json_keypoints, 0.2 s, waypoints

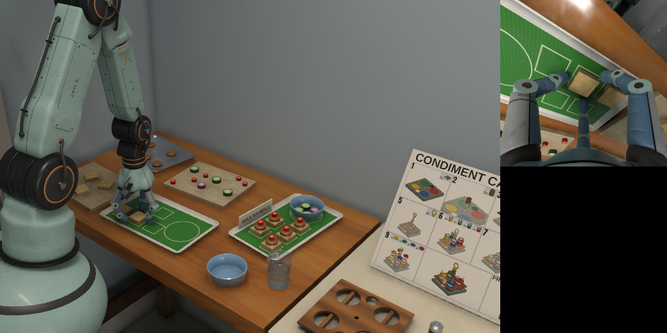R 256 38 824, 0 0 -100, -2 100 0, 56, tips 0 -34 146, 32 18 147, -32 18 147. Base. Camera -595 -939 1663, 71 51 -48, 60 -80 3
{"arm": {"points": [256.6, 37.6, 943.7, 257.0, -0.2, 823.6, 255.4, 75.6, 823.7], "thumb": [0.0, -34.3, 146.1], "index": [32.0, 18.5, 146.7], "middle": [-31.5, 18.3, 146.7]}, "base": [0.0, 0.0, 0.000]}

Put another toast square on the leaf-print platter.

{"arm": {"points": [254.0, 76.6, 995.4, 254.4, 41.2, 875.4, 252.9, 112.3, 875.5], "thumb": [0.0, -34.2, 146.7], "index": [29.1, 16.6, 146.5], "middle": [-29.9, 17.5, 146.6]}}
